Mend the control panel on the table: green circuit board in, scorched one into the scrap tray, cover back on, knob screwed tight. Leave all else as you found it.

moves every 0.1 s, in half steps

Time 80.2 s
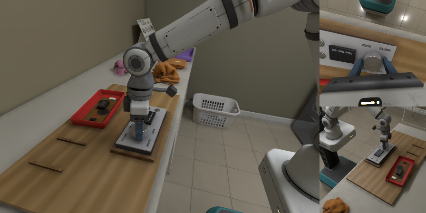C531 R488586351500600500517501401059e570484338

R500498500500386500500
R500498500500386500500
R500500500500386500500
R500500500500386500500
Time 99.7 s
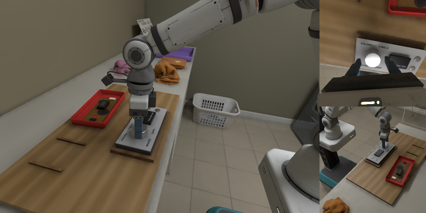C531 R488582351499600501497499600071e571483337

R511436498502500514500
R520442497503500527500
R522450497507500542500
R521458498508500550500
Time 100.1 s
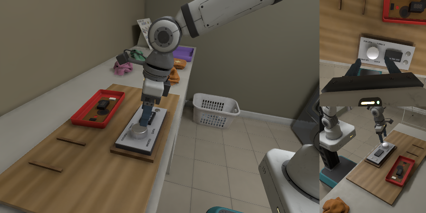C531 R492568350476597504498495600071e587475335

R520462497508500553500
R520464497508500550500
R517470497505500534500
R514478498503500517500
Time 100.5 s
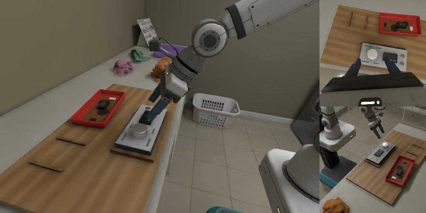C531 R496562350449586508500490600071e606469332

R506490499
R503496500
R500500500500500500500
hold
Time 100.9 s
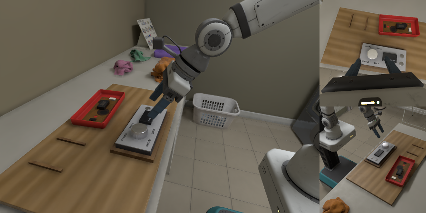C531 R497561350447584509500490599071e609468332

hold
hold
hold
hold
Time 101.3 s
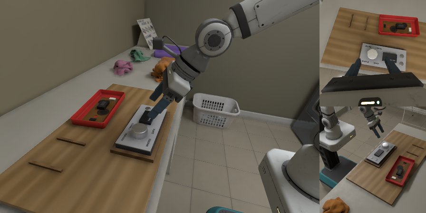C531 R497561350447585509500490599071e609468332

hold
hold
hold
hold
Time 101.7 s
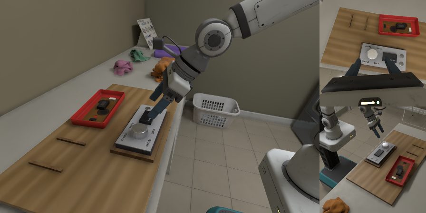C531 R497561350447585509500490599071e609468332

done
